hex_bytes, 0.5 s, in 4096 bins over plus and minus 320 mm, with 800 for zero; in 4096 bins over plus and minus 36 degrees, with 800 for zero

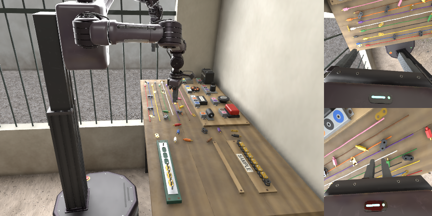R 85 523 1195, 0 100 -1, -29 -1 -96, 17. L -34 307 1484, 0 100 0, -17 0 -99, 110. Base. Camera 596, 1 44 90, 100 -2 0

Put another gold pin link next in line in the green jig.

79F5FD84A8027FB57CD95800800800800800800000800800800
